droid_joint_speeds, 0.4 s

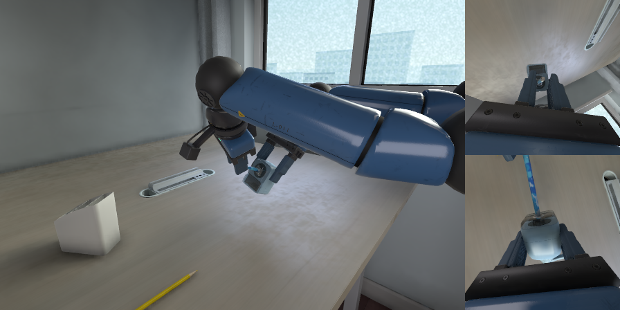R joints -25 21 75 23 -67 111, 584 104 119, 29 52 -80, 95 -8 30, 56. L joints 16 13 95 37 -92 -118, 575 217 171, 37 -52 -77, 84 -17 51, 24. Torso joints 712. Camera 195 600 355, 69 -66 -29, -70 -72 -1

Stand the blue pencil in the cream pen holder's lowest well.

[0.00, 0.00, 0.00, 0.00, 0.00, 0.00, 0.50, 0.00, 0.00, 0.00, 0.00, 0.00, 0.00, 1.00, 0.000]
